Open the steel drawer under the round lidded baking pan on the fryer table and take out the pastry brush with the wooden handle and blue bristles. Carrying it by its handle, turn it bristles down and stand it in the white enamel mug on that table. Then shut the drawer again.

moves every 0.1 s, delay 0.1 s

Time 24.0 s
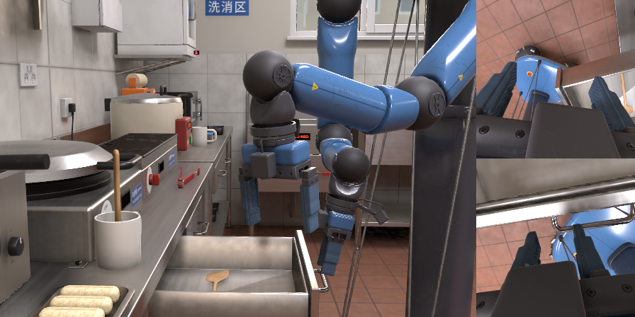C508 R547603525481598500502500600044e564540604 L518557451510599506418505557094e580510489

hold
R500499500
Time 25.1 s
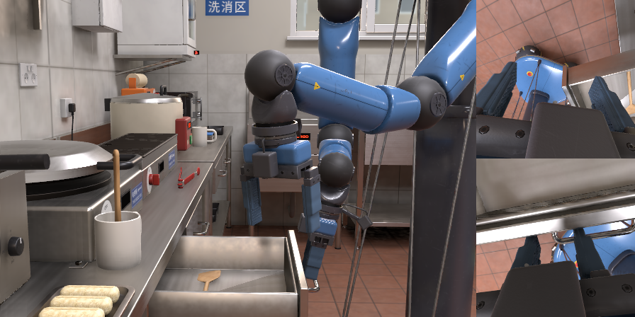C508 R536604525476597501502500600044e564540603 L519557451510599506418505557094e580510489

R441501502501500514500
R441501502501500514500
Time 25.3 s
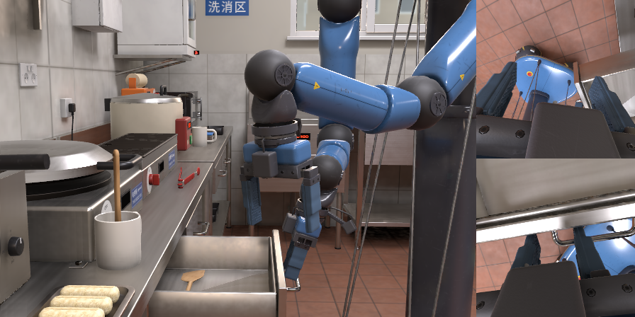C508 R525604525468595501502500600044e564540602 L519557451510599506418505557094e580510489

R441501502500500514500
R441501502500500514500
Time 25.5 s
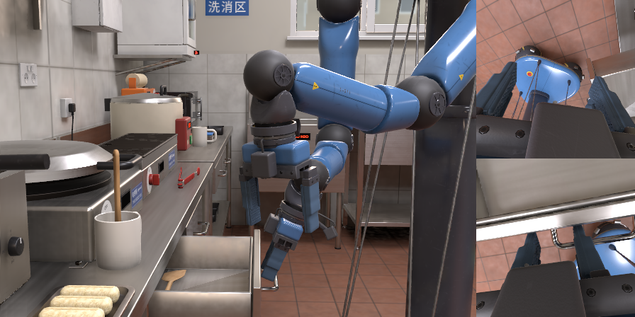C508 R513604526459591501502500600044e563540600 L519557451510599506418505557094e580510489

R441501502501500514500
R442500502501500514500
